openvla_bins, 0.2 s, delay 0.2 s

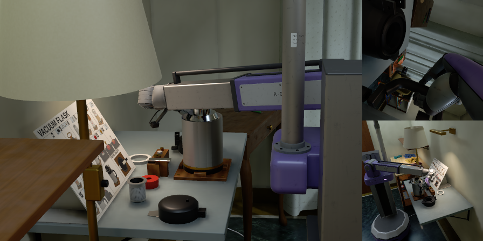R 86 -15 1950, 91 41 0, 13 -29 95, 1, tips 15 32 121, 16 63 122, 7 33 70, -8 29 63, -17 31 56. Base. Camera 694, -4 -96 -28

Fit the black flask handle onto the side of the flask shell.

128 130 128 127 128 128 0 128 128 128 128 128 128 128 128 128 128 128 128 128 128 128 128 128 128
